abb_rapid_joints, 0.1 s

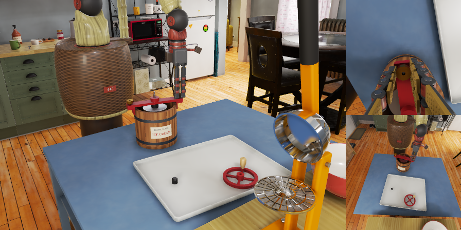R joints -19 19 41 92 -1 28 127, 528 174 1048, 0 -1 -100, 96 -29 0, 24. Torso joints 454. Base. Camera 1517 -452 1435, -79 48 -38, 53 85 -3
MoveAbsJ [-19.3,19.3,40.6,91.6,-0.6,28.4,126.9], vmax, fine, tool0;
g_MoveTo 23.7;
Set_torso [454.1];
Set_base [0.0,0.0,0.0];

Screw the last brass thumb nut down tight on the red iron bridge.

MoveAbsJ [-19.5,19.5,40.5,91.4,-1.2,29.1,138.6], vmax, fine, tool0;
g_MoveTo 13.1;
